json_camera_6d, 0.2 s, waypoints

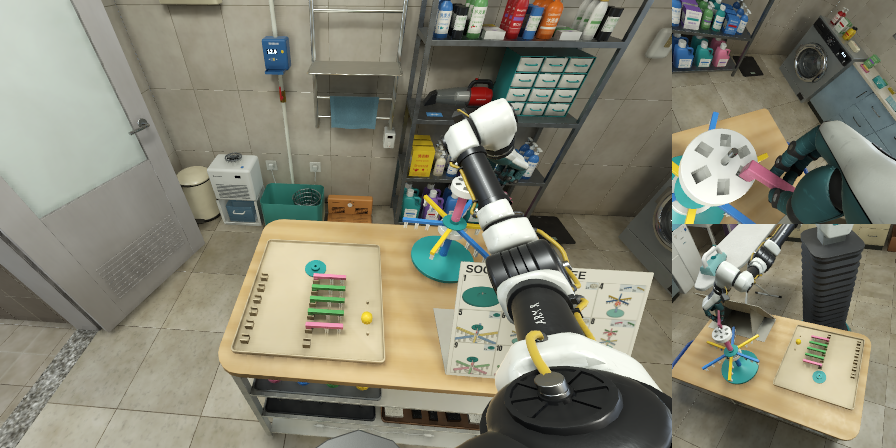R 396 -95 761, -1 75 67, 89 -30 35, 6, tips 15 36 124, 23 57 126, 5 57 125, -10 43 56, -22 42 51. Base. Head -30 42. Camera 790, 0 -74 -67
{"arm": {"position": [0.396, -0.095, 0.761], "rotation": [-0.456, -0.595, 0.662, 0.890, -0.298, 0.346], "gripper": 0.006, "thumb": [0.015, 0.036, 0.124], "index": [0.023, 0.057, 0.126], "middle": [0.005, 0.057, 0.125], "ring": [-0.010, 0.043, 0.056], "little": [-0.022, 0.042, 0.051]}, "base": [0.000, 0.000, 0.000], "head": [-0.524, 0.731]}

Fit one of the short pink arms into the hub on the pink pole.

{"arm": {"position": [0.396, -0.093, 0.765], "rotation": [-0.456, -0.590, 0.666, 0.890, -0.303, 0.341], "gripper": 0.000, "thumb": [0.019, 0.060, 0.114], "index": [0.020, 0.041, 0.119], "middle": [0.005, 0.046, 0.118], "ring": [-0.010, 0.043, 0.056], "little": [-0.022, 0.042, 0.051]}, "base": [0.000, 0.000, 0.000], "head": [-0.524, 0.732]}
